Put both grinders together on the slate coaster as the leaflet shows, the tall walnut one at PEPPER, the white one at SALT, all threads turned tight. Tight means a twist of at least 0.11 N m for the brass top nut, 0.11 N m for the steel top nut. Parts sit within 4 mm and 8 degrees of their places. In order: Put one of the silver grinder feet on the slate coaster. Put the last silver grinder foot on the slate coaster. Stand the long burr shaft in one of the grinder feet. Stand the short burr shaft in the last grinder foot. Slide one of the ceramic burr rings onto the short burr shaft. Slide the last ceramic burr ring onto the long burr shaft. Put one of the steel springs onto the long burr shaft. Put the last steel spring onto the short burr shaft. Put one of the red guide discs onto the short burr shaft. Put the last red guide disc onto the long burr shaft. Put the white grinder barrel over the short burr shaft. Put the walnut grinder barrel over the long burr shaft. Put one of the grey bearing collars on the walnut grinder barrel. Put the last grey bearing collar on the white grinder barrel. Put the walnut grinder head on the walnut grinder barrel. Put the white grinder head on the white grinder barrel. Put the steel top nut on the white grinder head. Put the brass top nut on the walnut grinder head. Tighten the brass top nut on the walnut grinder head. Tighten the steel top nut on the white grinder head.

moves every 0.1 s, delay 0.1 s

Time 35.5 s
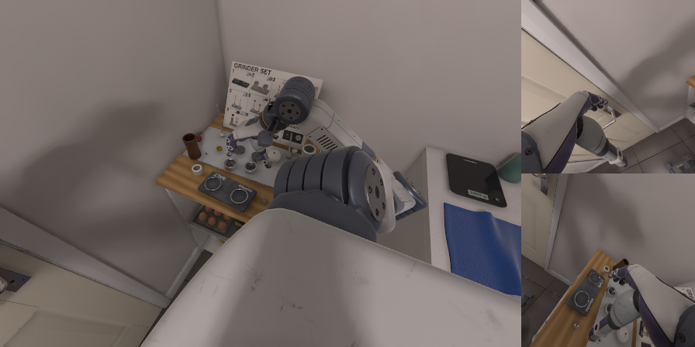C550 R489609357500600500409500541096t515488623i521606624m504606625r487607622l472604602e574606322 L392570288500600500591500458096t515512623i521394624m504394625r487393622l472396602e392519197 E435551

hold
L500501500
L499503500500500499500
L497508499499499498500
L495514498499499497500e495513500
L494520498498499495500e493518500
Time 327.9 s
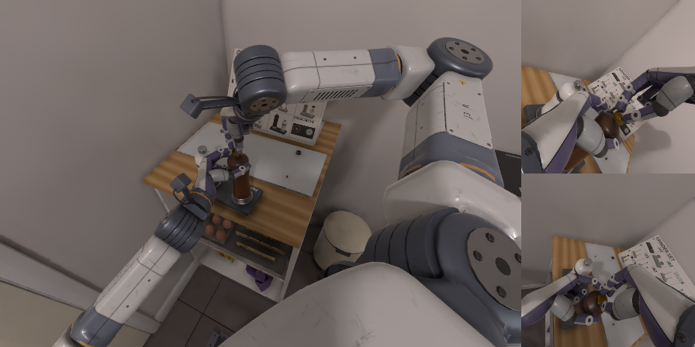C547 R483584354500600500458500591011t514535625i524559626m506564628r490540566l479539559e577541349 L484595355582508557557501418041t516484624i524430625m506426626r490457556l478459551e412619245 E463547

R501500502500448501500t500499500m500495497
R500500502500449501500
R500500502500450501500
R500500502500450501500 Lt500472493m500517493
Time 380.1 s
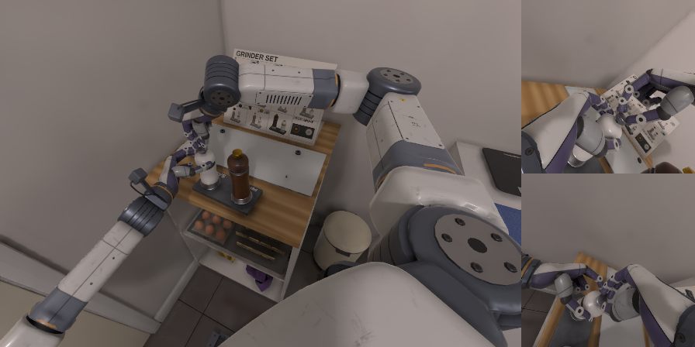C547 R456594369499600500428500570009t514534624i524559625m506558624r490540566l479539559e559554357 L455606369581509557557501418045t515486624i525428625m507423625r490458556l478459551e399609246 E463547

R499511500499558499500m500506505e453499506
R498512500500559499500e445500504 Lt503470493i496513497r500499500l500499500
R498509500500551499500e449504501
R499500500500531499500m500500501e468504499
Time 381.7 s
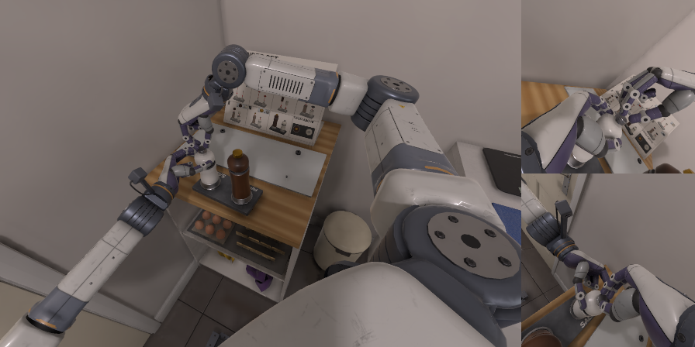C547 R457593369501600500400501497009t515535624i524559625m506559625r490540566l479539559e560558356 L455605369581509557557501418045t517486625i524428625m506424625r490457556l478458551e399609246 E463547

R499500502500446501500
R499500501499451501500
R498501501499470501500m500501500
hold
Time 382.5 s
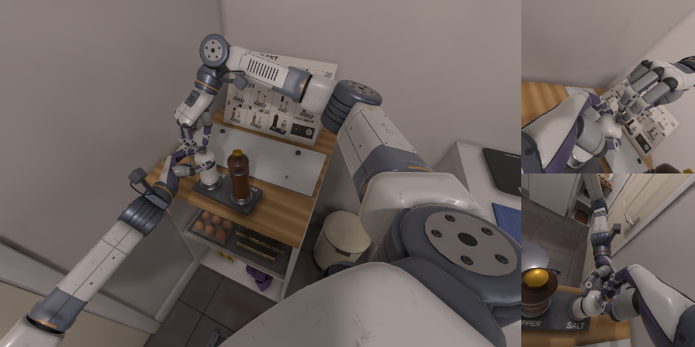C547 R456593369500600499427499432010t515535624i524559625m506560625r490540566l479539559e544561358 L455606369581509557557501418045t515486624i524428625m506424625r490457556l478458551e399609246 E463547

hold
R499501502
hold
hold
hold
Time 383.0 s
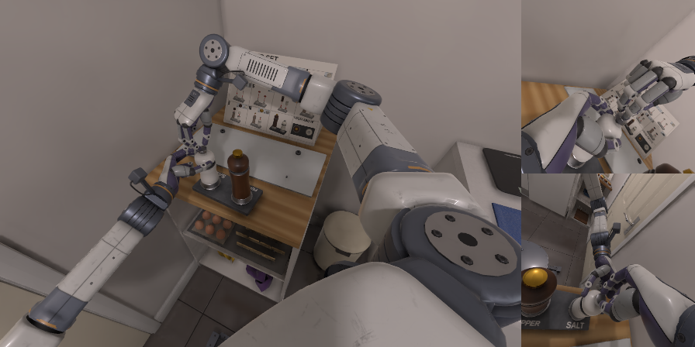C547 R456593369500600500427500432010t515535624i524559625m506560625r490540566l479539559e544561358 L455606369581509557557501418045t515486624i524428625m506424625r490457556l478458551e399609246 E463547

hold
R500508500
R500514500500504500500e505502500
R501512501500523499500e522501498
R502510501500543499500e539499495
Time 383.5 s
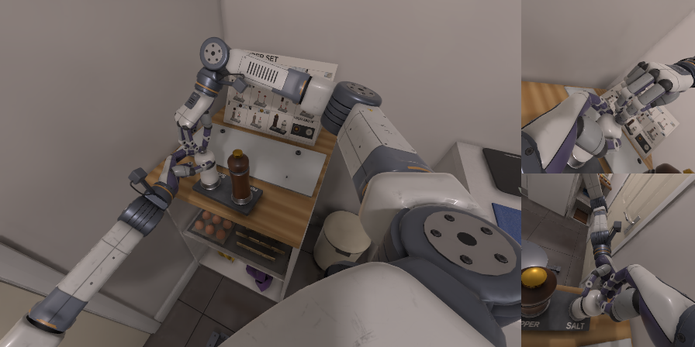C547 R456594369499600500426499433009t515535624i524559625m506560625r490540566l479539559e545561358 L455606369581509557557501418045t515486624i524428625m506424625r490457556l478458551e399609246 E463547

R502510501500552499500e540495494
R501510501500552500500i500501501
R500510501499550500500t502500501m500499500
R500510500499549500500
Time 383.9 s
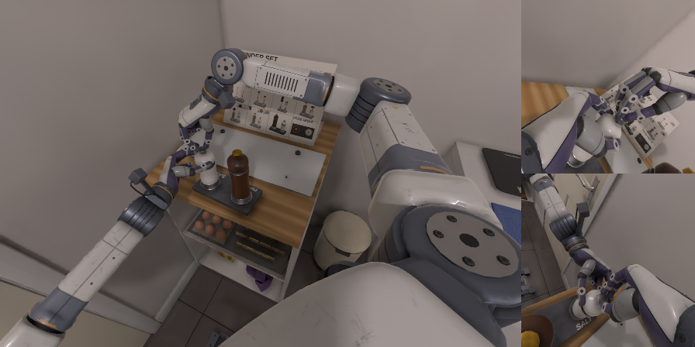C547 R456595370500600500402500482009t514535624i524558625m506560625r490540566l479539559e558559356 L455606369581509557557501418045t515486624i524428625m506424625r490457556l478458551e399610246 E463547

R500510500499548500500i500502501
R500510500500549499500t503500501
R499511500500551499500
R498511500499555499500
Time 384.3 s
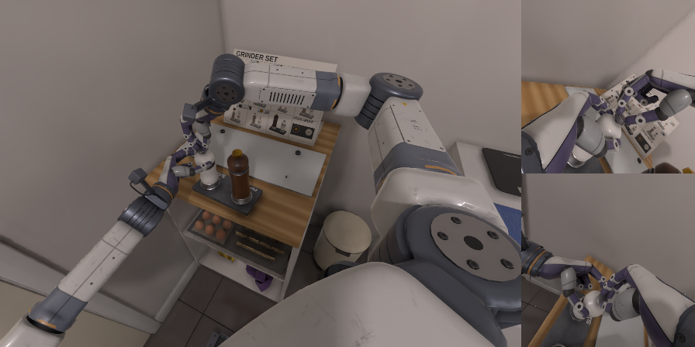C546 R456595369499600500417499555009t513535625i523558625m506560625r490540566l479539559e559556356 L455606369581509557557501418045t515486624i524428625m506424625r490457556l478458551e399610246 E463547

R498511500499557499500t504499500
R498511501499559499500i501502501
R498510501500558499500t505499500m500498500e445494503
R498504501500541498500e460488500
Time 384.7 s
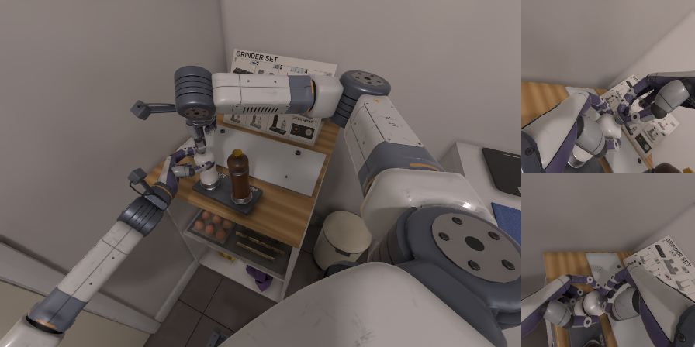C546 R456595369498600500480500598010t513535624i523558625m506560625r490540566l479539559e544556359 L455606369581509557558501418045t515486624i524428625m506423625r490457556l478458551e399609246 E463547

R498498501i500503500e479487499
R500496502499487499500t504500500e510492500
R501497501500460500500m500497498
R502498500500445500500t500501500i500499500
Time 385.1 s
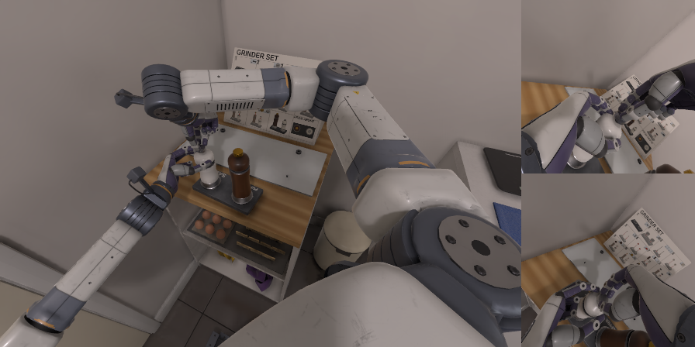C547 R456593369500600500508500600012t518534625i524561626m506561627r490540566l479539559e537551358 L455605368582508557557501418046t515486624i524428625m506424625r490457556l478458551e399609245 E463547

R502501500500442500500t497500500
R501500502500443501500i500498500m500501500e545504493 Le500500499
R500500503500446501500
R501500502500449501500t499500500
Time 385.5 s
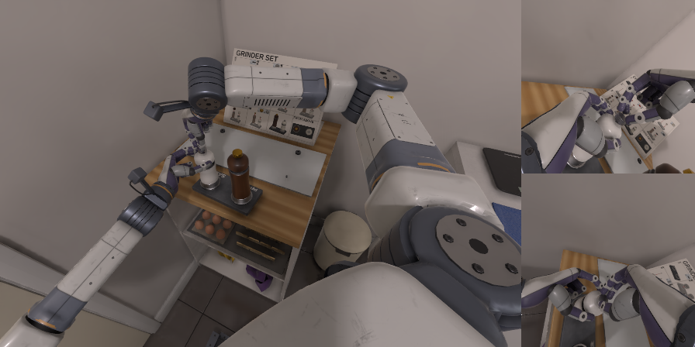C547 R456593369501600500436501576009t516534625i524560626m506558625r490540566l479539559e555553357 L455605368581509557557501418045t515486624i524428625m506424625r490457556l478458551e399609246 E463547

R500501502500451501500
R500500502499451501500
R500501503499452501500
R499500502499451501500
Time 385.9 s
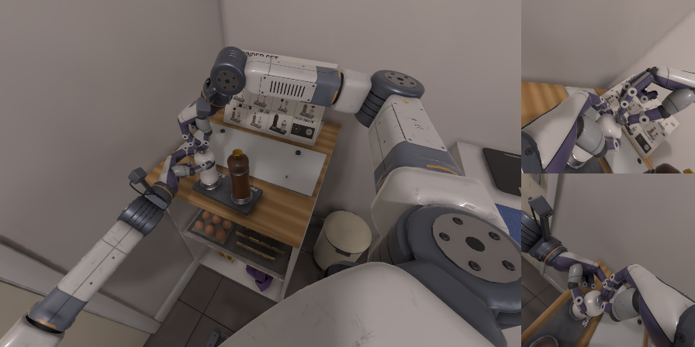C547 R457593369501600500401501517010t515534625i524559626m506559625r490540566l479539559e560556356 L455605369581509557557501418045t515486624i523428625m506424625r490457556l478458551e399609246 E463547

R499501502500449501500
R499501501500445501500
R499506501500455500500
R499512501
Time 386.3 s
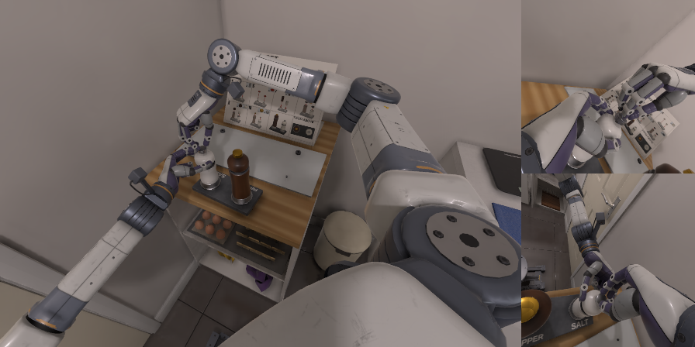C547 R457593369500600500414500448010t515534625i524559626m506559625r490540566l479539559e550560357 L455605369581509557557501418045t515486624i524428625m506424625r490457556l478458551e399609246 E463547

R500513501500508499500
R502512501500536499500m500501502
R503511502500551499500e542496494
R502510501499553499500m500500501e536492494
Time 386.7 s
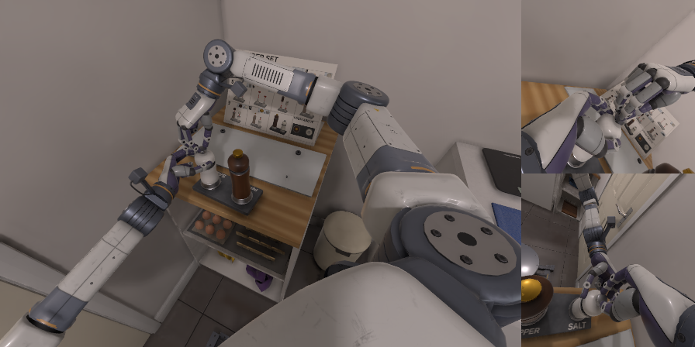C546 R456595370500600500414500449010t514534624i524559626m506559625r490540566l479539559e550561358 L455605369581509557558501418045t514486624i523428625m506423625r490457556l478458551e399609246 E463547

R500510501499551500500e526490495
R499510500499549500500
R500510500500548500500e506498499 Le500501500
R500510500500549500500t503500500e494501501
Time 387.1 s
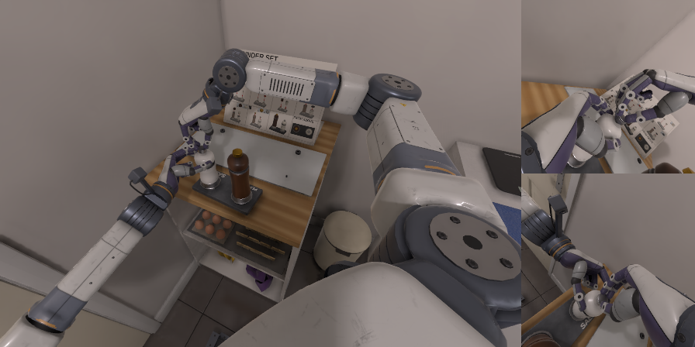C546 R456594370500600500402500518010t513535624i524559626m506560626r490540566l479539559e561556356 L455605369581509557557501418045t514486624i523428625m506423625r490457556l478458551e399609246 E463547

R499510500500551500500i499499499m500500499
R499510500499554500500
R498510500499557499500t504500501 Li498513497m501518494
R498510501500559499500m500499500
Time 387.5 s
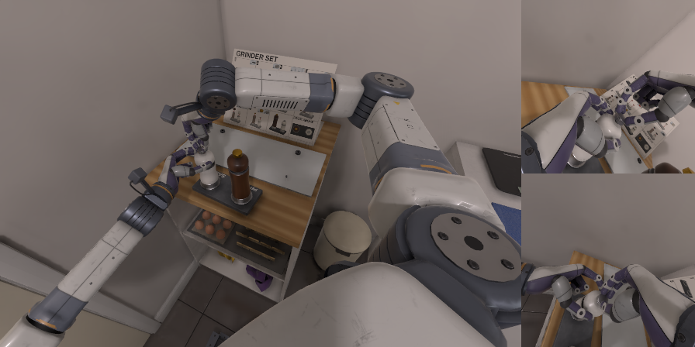C546 R456595369499600500436500577010t513535624i523559625m506560625r490540566l479539559e555556357 L455605369581509557557501418045t514486624i523428625m506423625r490457556l478458551e399609246 E463547

R497510501500559499500i500499500e445497503 Le500500500
R498506501501549499500t505500501e453488501
R498499501501528499500e472486499
R499496501501500500500t505500501i500498500m500498500
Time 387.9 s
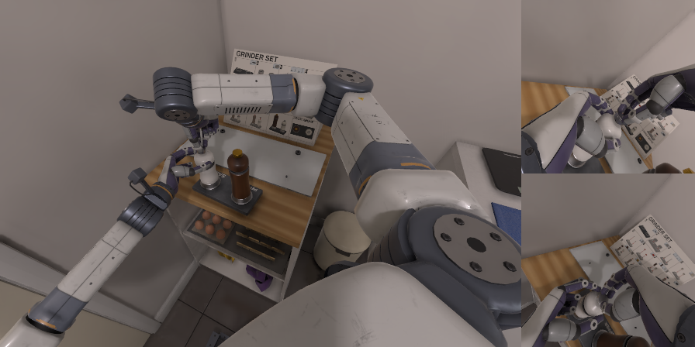C546 R456595369499600499508501600010t513535624i523560625m506560625r490540566l479539559e536554359 L455606369581509557558501418045t514486624i524428625m508423625r490457556l478458551e399610246 E463547

R500496502500470500500m500497499
R501497501500450501500
R501499501500442501500t499500499i500501500e552501496
R501500501501442501500t497500499i500501500
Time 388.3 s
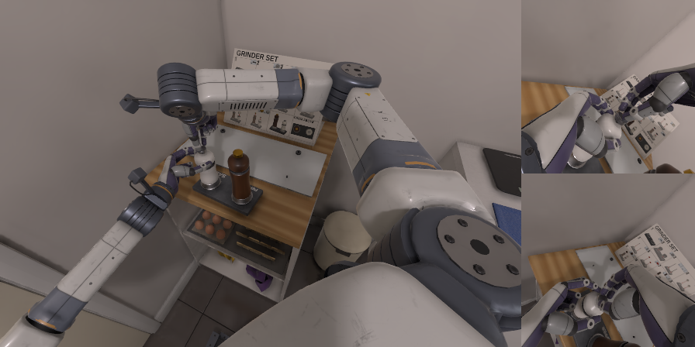C547 R456593369501600499489501599009t518535625i523558625m506559626r490540566l479539559e544552358 L455606368582509557557501418045t515486624i524428625m508424625r490457556l478458551e399609245 E463547

R500500502501444501500m500501500
R500500502500447501500
R501500502499450502500
R500500502499452502500 Lt502470493m498517494
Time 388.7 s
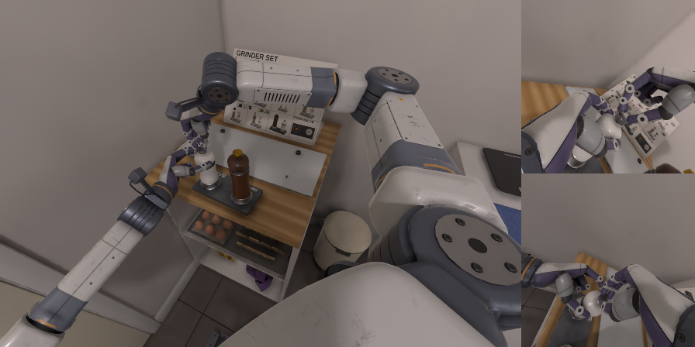C547 R456593369502600500416501555009t516535624i523559625m506559625r490540566l479539559e559554356 L455605368581509557557501418045t514486624i524428625m508424625r490457556l478458551e399609246 E463547

R500501502500452501500e496505501
R499500502500451501500
R499501502500449501500
R499501502500446501500
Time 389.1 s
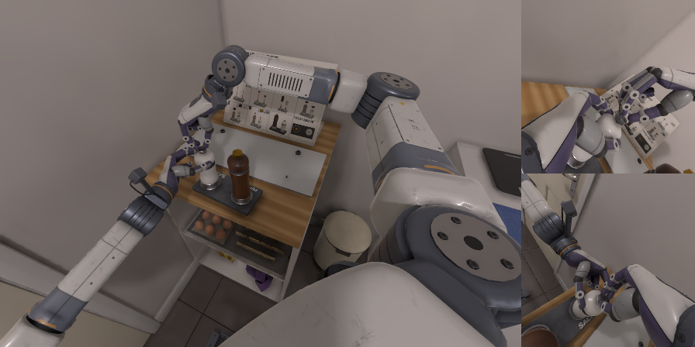C547 R457593369501600500401501490009t515535624i523559625m506559625r490540566l479539559e558557356 L455606369581509557557501418045t515486624i524428625m507424625r490457556l478458551e399609246 E463547

R499501501500449501500
R499501500499468500500
hold
hold
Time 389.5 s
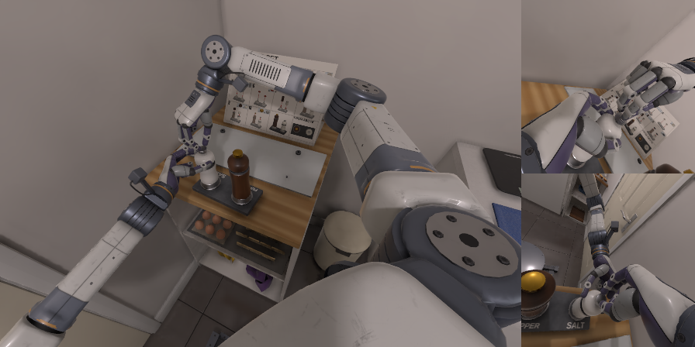C547 R456593369500600500426499433009t515535624i523559625m506559625r490540566l479539559e545560358 L456606368582508557557501418045t515486624i524428625m507424625r490457556l478458551e400609245 E463547

hold
R500500501500500500500
Lt503470493
R500503501
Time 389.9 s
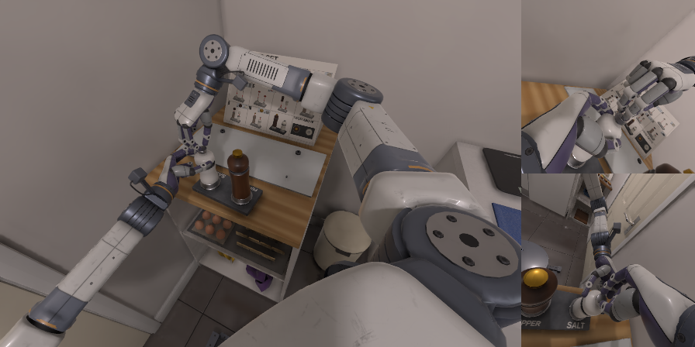C547 R456593369500600499427500432009t515535624i523559625m506559625r490540566l479539559e545560358 L455606369581509557557501418045t515486624i524428625m507424625r490457556l478458551e399609245 E463547

R500510501
R500514501500507500500
R500512502501527499500
R502511502500546498500m500502502
